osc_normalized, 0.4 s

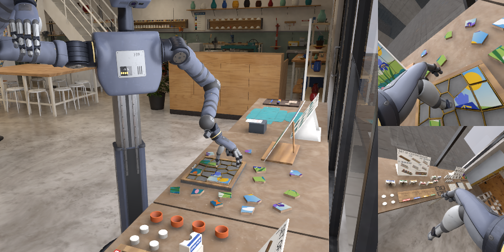R 479 -340 638, 0 0 -100, 100 0 0, 96, tips 15 -12 123, 21 106 124, 4 106 125, -13 107 122, -28 104 102. L 276 400 73, 0 0 -100, -55 -84 0, 79, tips 15 1 125, 24 -94 126, 6 -94 125, -10 -40 66, -21 -39 60. Camera 1532 -256 696, -90 33 -29, 35 94 -1

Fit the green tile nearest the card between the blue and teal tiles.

[0.000, 0.000, 0.000, 0.000, 0.000, 0.000, -1.00, 0.000, 0.000, 0.000, 0.000, 0.000, 0.000, 0.000, 0.000, 0.000, 0.000, 0.000, 0.000, 0.000, 0.000, 0.000, 0.025, 0.668, -0.035, -0.005, 0.004, 0.081, -0.65, 0.000, 0.000, 0.000, 0.000, 0.000, 0.000, 0.000, 0.000, 0.000, 0.000, 0.000, 0.000, 0.000, 0.000, 0.000]
